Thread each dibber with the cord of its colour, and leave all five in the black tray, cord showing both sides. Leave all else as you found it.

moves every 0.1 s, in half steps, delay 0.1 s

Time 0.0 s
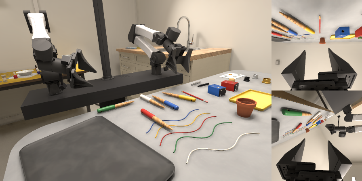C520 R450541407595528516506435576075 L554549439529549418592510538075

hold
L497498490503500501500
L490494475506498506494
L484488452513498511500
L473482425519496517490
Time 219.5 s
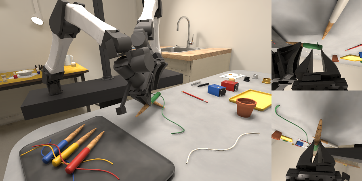C520 R504564382549573548422512562015 L512556400531581451565520574026

L500528500
L499524498
L501516497
hold
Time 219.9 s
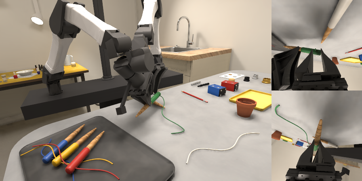C520 R504564382549573548422512562015 L512561401531582451565520574026

L501502497
L501502497500498500474
hold
hold
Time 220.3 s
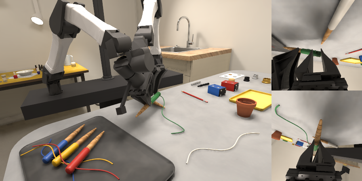C520 R504564382549573548422512562015 L512562401531582451565519574024

hold
hold
hold
hold
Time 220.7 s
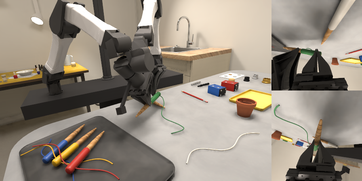C520 R504564382549573548422512562015 L512562400531582451565520574001

hold
R506496499 L497498502
R513492495 L491494505
R521484488 L484488512
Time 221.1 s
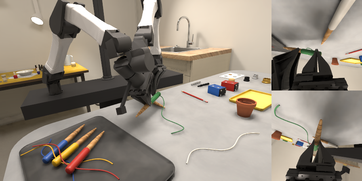C520 R505564382549573548422512562015 L511562401531582451565520574001

R526478485 L475482517
R531474482 L468478521
R533472481 L467476523
R535470480 L467478523
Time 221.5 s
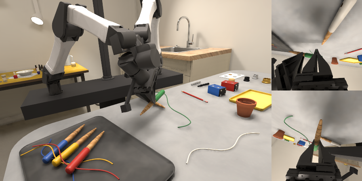C520 R509561379549573547423512562014 L507560403531582451564520574001

R532472479 L469480522
R526478485 L476484518
R517486490 L485486513
R510492497 L492492507
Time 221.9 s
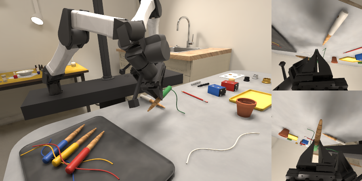C520 R515556375549573547423512562014 L501556407531582451564520574001

R506496499
hold
hold
hold
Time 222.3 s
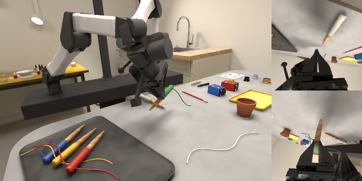C520 R516555374549573547423512562015 L500556408531582452565520574001

hold
hold
hold
hold
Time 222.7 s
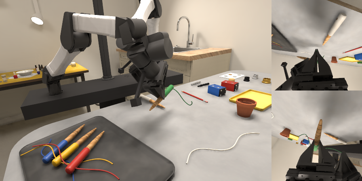C520 R516555374549573547423512562015 L500556408531582451565520574001

L502496499497498499519
hold
hold
hold
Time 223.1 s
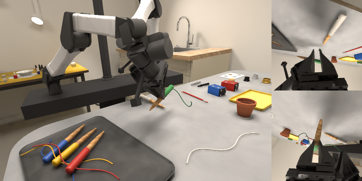C520 R516555374549573547423512562015 L500555408531582451564520574020

hold
hold
hold
hold
